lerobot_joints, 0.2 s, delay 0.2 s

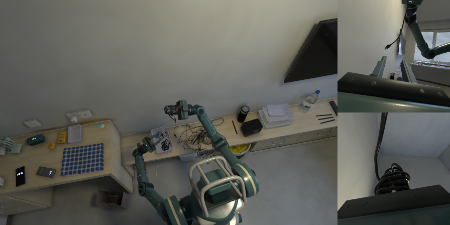R joints 62 2 -15 84 104 -49 118, 548 24 886, 15 89 43, -90 30 -31, 9. L joints 48 20 -42 40 -21 82 65, 588 107 507, 11 -91 39, -98 -16 -11, 40. Torso joints 404. Base. Camera -92 217 1998, 48 -15 -86, -40 -91 -7
{"right_j1.pos": 62.0, "right_j2.pos": 2.4, "right_j3.pos": -15.3, "right_j4.pos": 83.7, "right_j5.pos": 103.9, "right_j6.pos": -49.1, "right_j7.pos": 118.1, "right_grip.pos": 8, "left_j1.pos": 47.6, "left_j2.pos": 20.2, "left_j3.pos": -41.8, "left_j4.pos": 39.8, "left_j5.pos": -20.9, "left_j6.pos": 82.3, "left_j7.pos": 64.8, "left_grip.pos": 37, "t1.pos": 403.7, "forward.pos": 0.0, "left.pos": 0.0, "turn_left.pos": 0.0}

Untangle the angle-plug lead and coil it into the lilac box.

{"right_j1.pos": 62.0, "right_j2.pos": 2.4, "right_j3.pos": -15.3, "right_j4.pos": 83.7, "right_j5.pos": 103.9, "right_j6.pos": -49.1, "right_j7.pos": 118.2, "right_grip.pos": 0, "left_j1.pos": 46.9, "left_j2.pos": 20.4, "left_j3.pos": -41.2, "left_j4.pos": 50.7, "left_j5.pos": -26.3, "left_j6.pos": 68.1, "left_j7.pos": 53.5, "left_grip.pos": 37, "t1.pos": 403.7, "forward.pos": 0.1, "left.pos": -0.2, "turn_left.pos": 0.0}
